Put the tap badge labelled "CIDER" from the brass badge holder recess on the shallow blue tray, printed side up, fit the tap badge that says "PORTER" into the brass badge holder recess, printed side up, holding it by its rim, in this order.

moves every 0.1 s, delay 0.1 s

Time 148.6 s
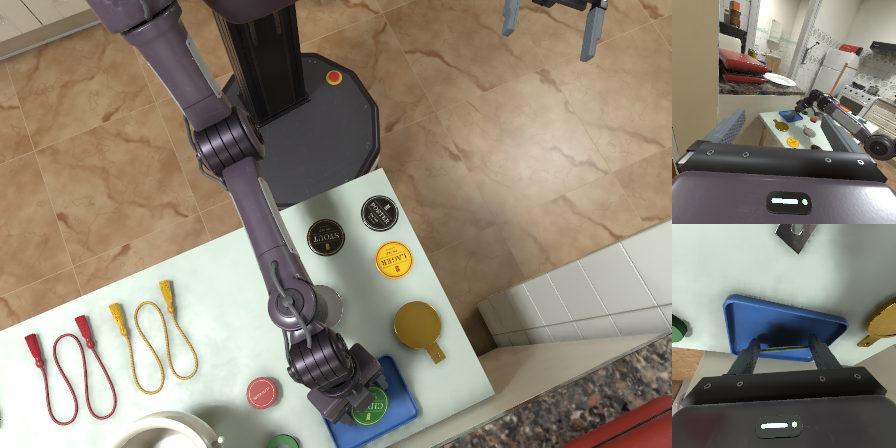C574 R508734239527592474569500572069e454690333 L569662361478507403404480520110e539701469

R496502503510500511500
R497501502507500507500
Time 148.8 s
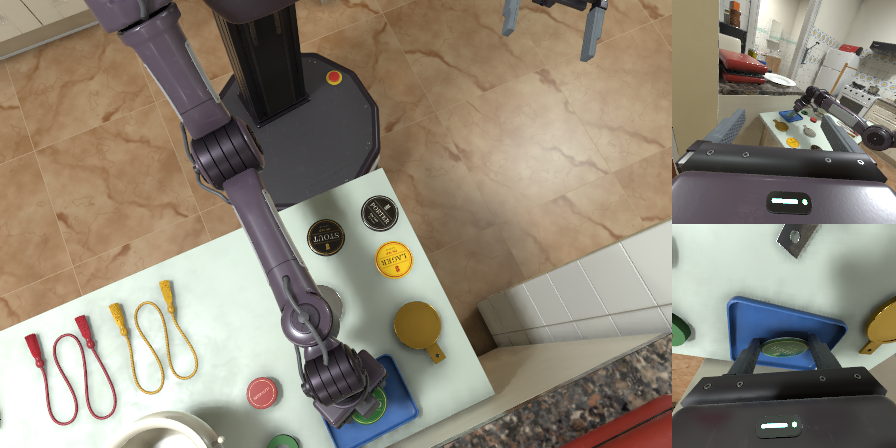C574 R507735240518597483569500572069e455684328 L569662361478507403404480520110e539701469

R498500501504500504500
R499499501502500502500
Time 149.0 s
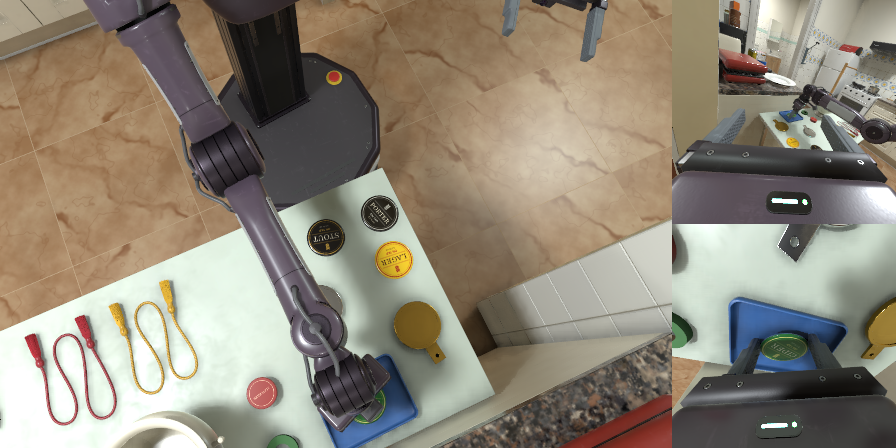C574 R507735240513598487569500572069e456681326 L569662361478507403404480520110e539701469

R499499501
hold
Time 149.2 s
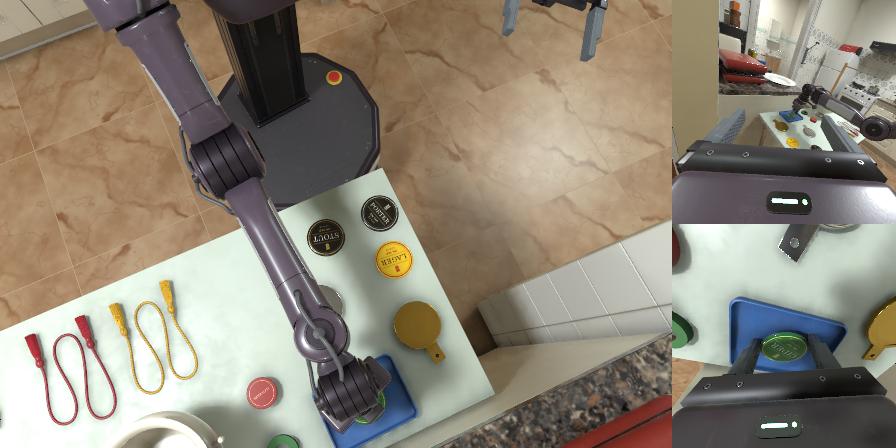C574 R507735240512599489569500572069e456681326 L569662361478507403404480520110e539701469

hold
R499499501500500500510
R499499501500500500507
hold
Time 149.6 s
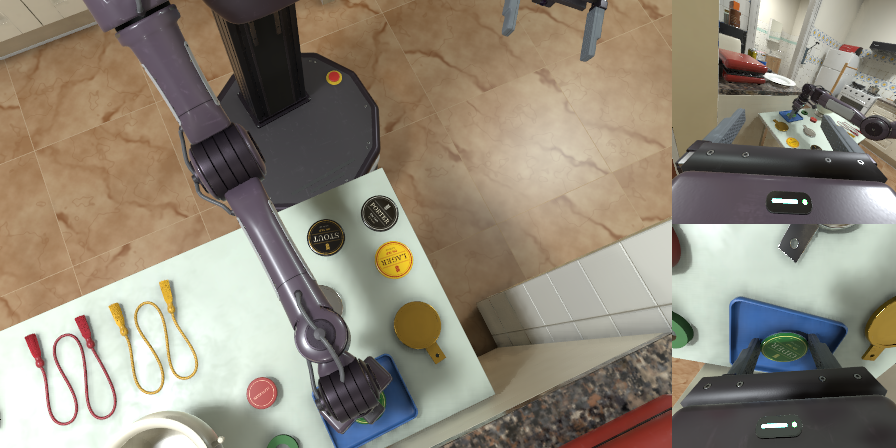C574 R507735240512599489569500572069e456681326 L569662361478507403404480520110e539701469

hold
hold
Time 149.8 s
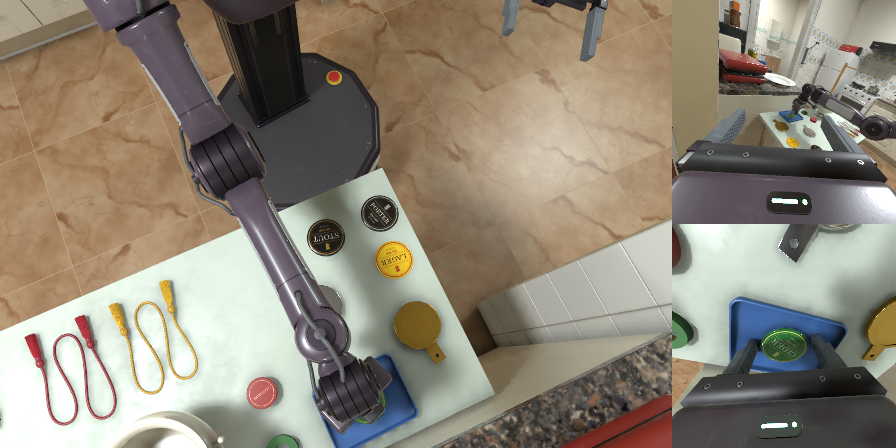C574 R507735240512599489569500572079e456681326 L569662361478507403404480520110e539701469

hold
hold
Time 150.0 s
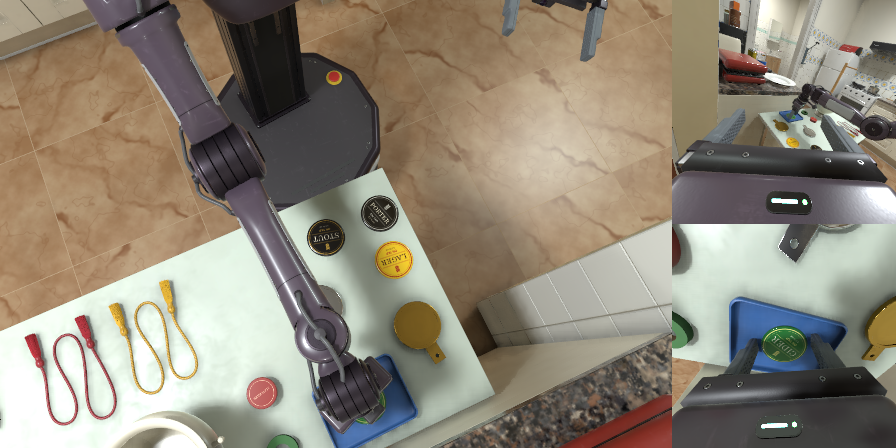C574 R507735240512599489569500572076e456681326 L569662361478507403404480520110e539701469

hold
R499493501
R499487501499498500500
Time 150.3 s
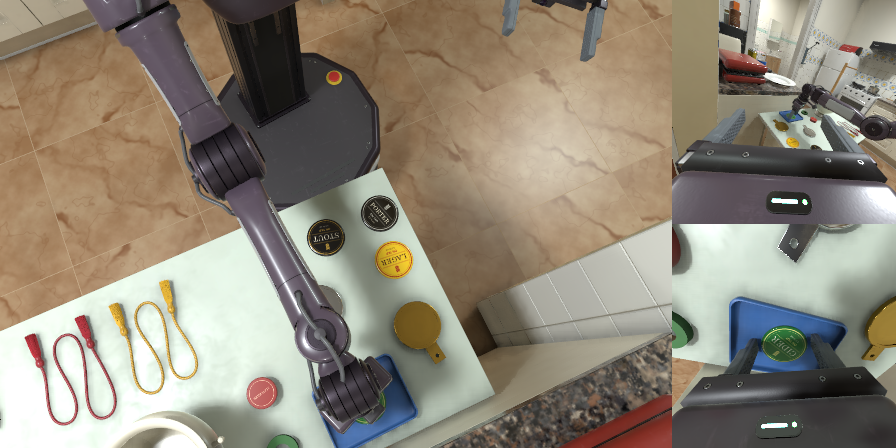C574 R507735240512599489569500572076e456681326 L569662361478507403404480520110e539701469

R498483504497486501500
R498481508496473502500
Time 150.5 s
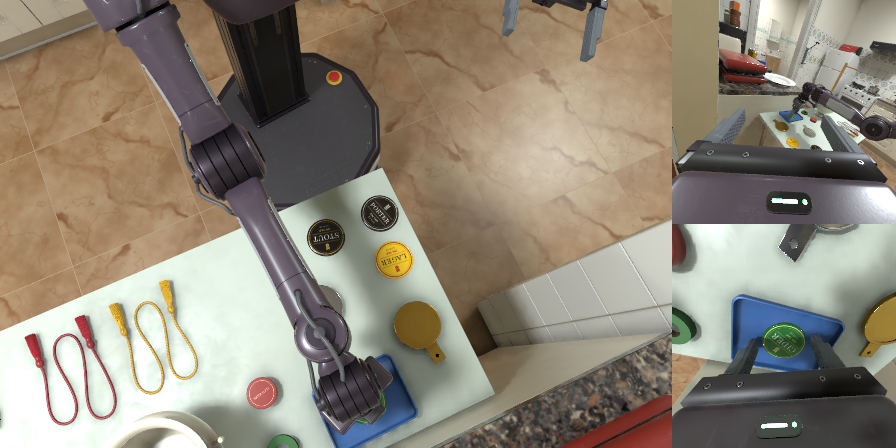C574 R507731240512599488566501575076e455682326 L569662361478507403404480520110e539701469

R498482514495463503500
R499486522494457504500
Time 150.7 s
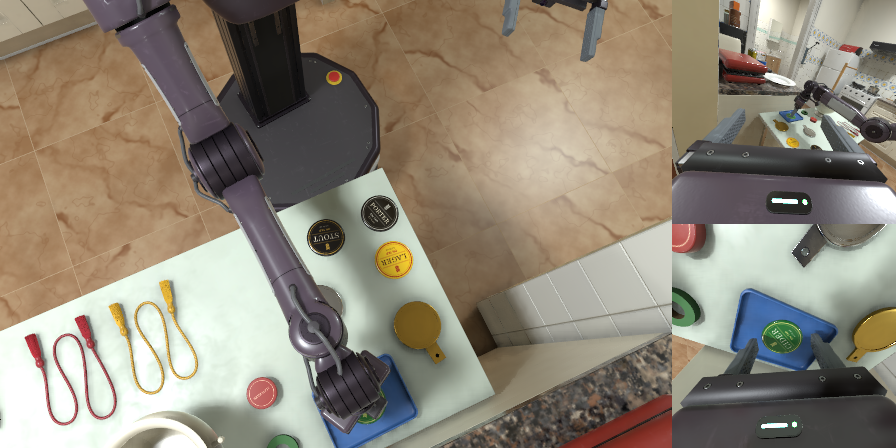C574 R507727242513598487546505588076e454685328 L569662361478507403404480520110e539701469

R500489531493454504500
R501490534493457504500
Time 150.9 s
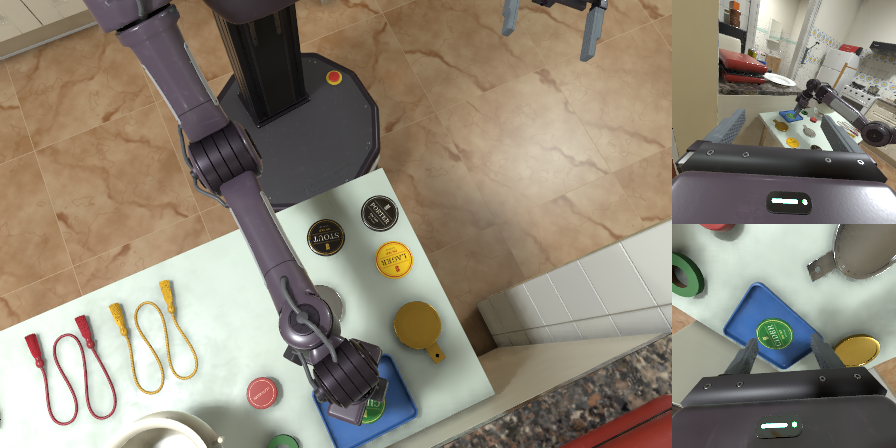C574 R507724248514598487514511598076e453689332 L568662361478507403404480520110e539701469

R501494523496474503500
R500498508499491501500
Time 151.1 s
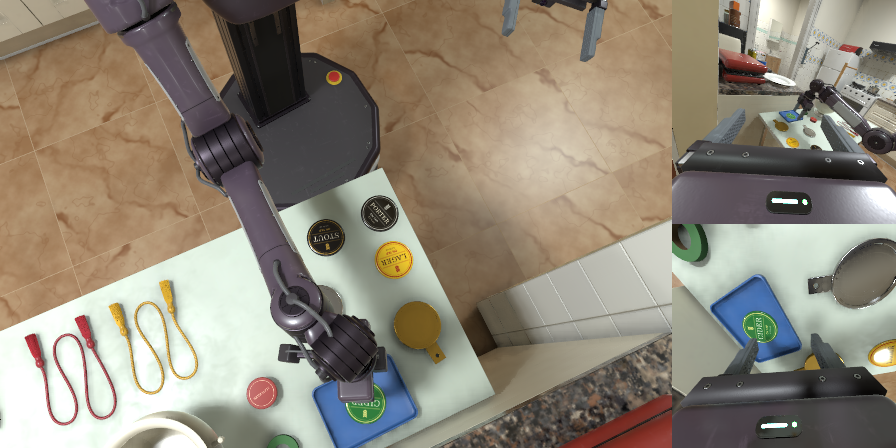C574 R507722255515598486484516597076e454692336 L568662361478507403404480520110e539701469

Re499502502
R499500500
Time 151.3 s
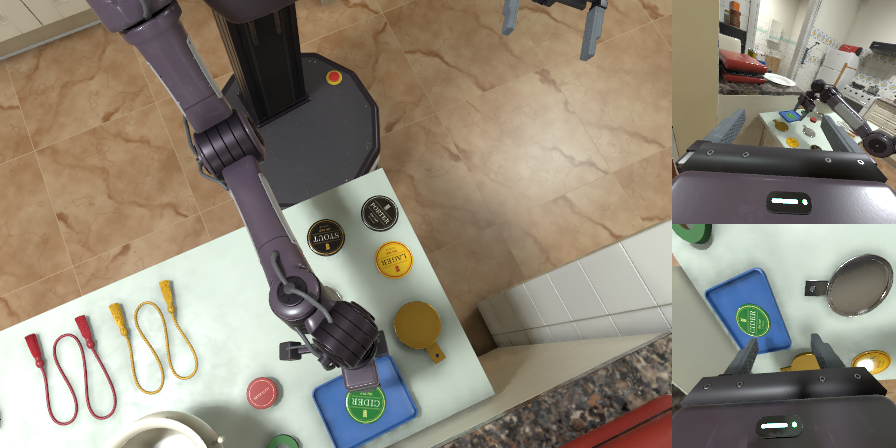C574 R507722255515598486481517597076e453693337 L569662361478507403404480520110e539701469

hold
hold
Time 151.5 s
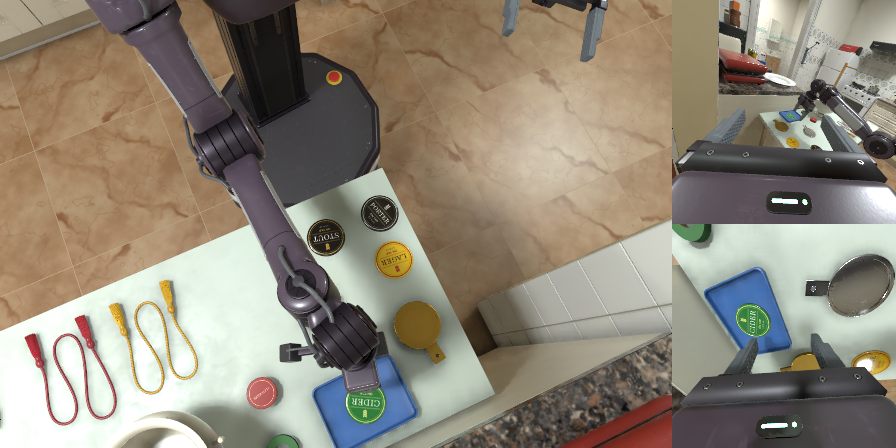C574 R507723255516598487481516597076e453693337 L569662361478507403404480520110e539701469

R499499504499497500504
R501496522497481502500e496511513
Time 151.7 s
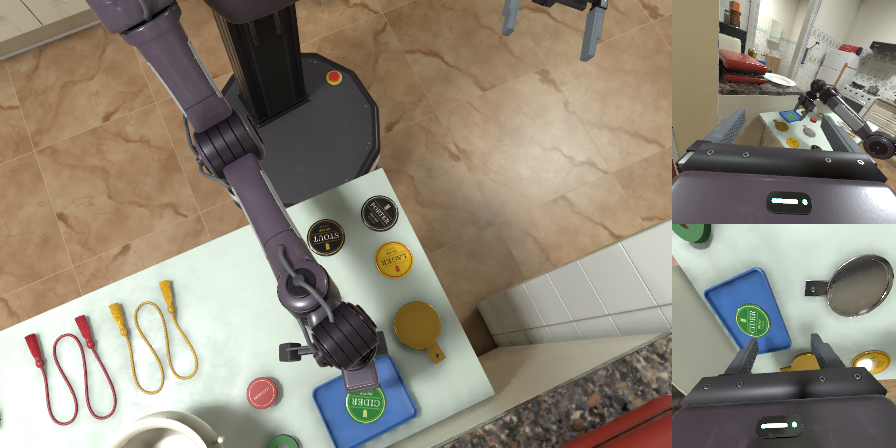C574 R507722256516598486480517597076e453693338 L569662361478507403404480520110e539701469

R503494541494464504500e493519526
R504494552492457504500
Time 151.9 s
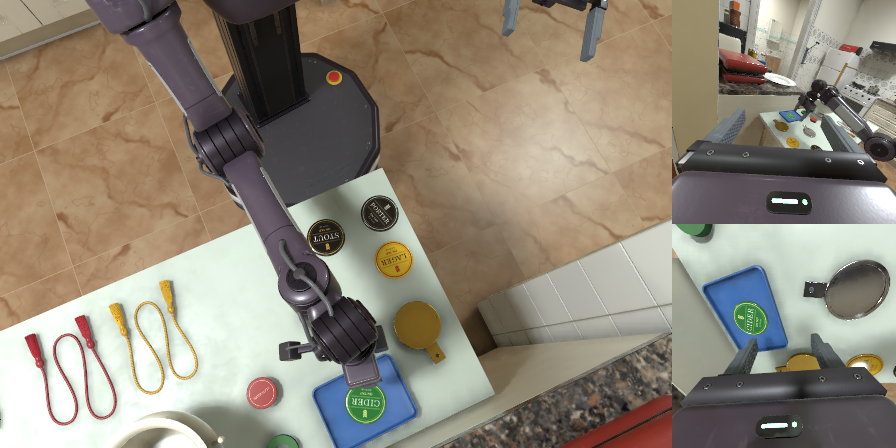C574 R508722262516598486462519590080e452698343 L569662361478507403404480520110e539701469

R504496553492458504500
R504499553492459505500
